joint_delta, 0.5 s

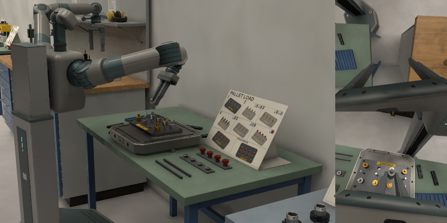R joints 125 61 -126 115 -49 98 -124, 381 -352 202, -55 10 -83, 16 99 1, 25. L joints -22 132 29 88 129 -91 18, 540 468 394, 0 0 -100, 0 100 0, 128. Torso joints 622. Base. Camera -980 -2135 703, 61 75 -24, 78 -63 0

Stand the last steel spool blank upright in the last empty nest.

R397548439446501565413475 L500500500499500499499500 B500500500
